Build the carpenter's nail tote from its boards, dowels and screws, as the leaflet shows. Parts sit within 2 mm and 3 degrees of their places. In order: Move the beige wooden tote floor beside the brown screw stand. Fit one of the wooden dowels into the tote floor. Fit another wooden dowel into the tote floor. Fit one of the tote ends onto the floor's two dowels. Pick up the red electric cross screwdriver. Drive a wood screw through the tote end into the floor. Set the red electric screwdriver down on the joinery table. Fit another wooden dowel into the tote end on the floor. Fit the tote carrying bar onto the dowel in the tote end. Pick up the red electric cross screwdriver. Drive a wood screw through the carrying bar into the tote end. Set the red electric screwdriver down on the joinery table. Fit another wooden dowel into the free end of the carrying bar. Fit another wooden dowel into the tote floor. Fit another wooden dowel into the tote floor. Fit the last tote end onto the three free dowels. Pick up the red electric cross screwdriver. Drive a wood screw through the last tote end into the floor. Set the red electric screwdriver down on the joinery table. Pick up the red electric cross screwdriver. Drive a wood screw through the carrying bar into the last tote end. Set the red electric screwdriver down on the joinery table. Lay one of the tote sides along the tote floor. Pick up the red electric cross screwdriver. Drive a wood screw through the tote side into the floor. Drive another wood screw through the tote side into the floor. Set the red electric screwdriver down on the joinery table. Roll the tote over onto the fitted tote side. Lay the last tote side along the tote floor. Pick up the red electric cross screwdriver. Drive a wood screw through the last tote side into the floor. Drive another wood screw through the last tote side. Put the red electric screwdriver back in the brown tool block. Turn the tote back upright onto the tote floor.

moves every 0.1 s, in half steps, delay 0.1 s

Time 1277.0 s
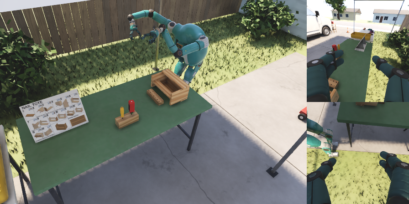C542 R463771823531579447421491439106t500438646i512561647m488561646e504727900 L491717703435521427425499566069t500544645i512457646m488458646e572762727

B500517472
B500514476
B500511480
B500508485
B500506490
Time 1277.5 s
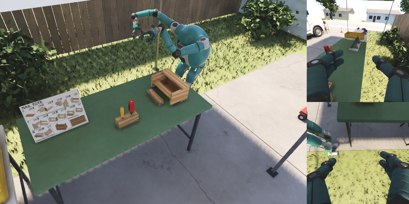C542 R469771831526579445416491446106t500438646i512561647m488561646e516727904 L486717709429521433431499573069t500544645i512457646m488458646e569762726

B500504494
hold
B501502500
B503506501
B504510500
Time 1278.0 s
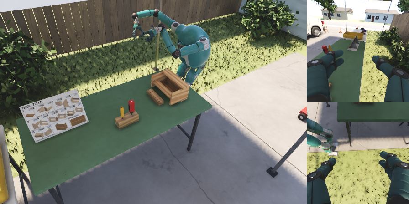C542 R469771831526579445416491447106t500438646i512561647m488561646e518727903 L485717709428521433432500573069t500544645i512457646m488458646e569762724

B505514500
B506517500
B507520500
B508522500
B509525500
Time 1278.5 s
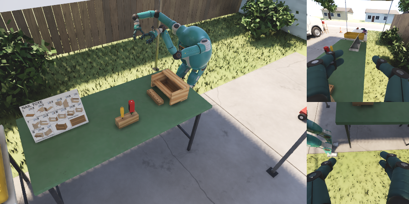C542 R472771821526579445416491447106t500438646i512561647m488561646e520727893 L488717699428521433432500573069t500544645i512457646m488458646e572762714

B511528500
B512531500
B512533500
B512534500
B513535500
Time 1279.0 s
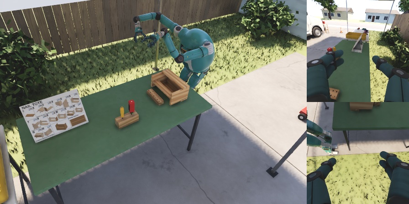C542 R477771803526579445416491447106t500438646i512561647m488561646e525727875 L492717681428521433432499573069t500544645i512457646m488458646e576762697

B514537500
B514538500
B515539500
B515539500
B515539500
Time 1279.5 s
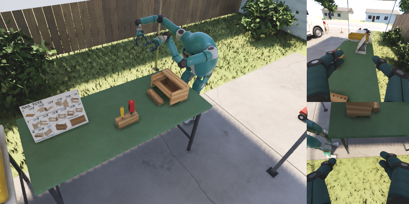C542 R482771782526579445416491447106t500438646i512561647m488561646e530727854 L498717660428521433432499573069t500544645i512457646m488458646e581762676

B514539500
B514539500
B514538500
B513536500
B513535500
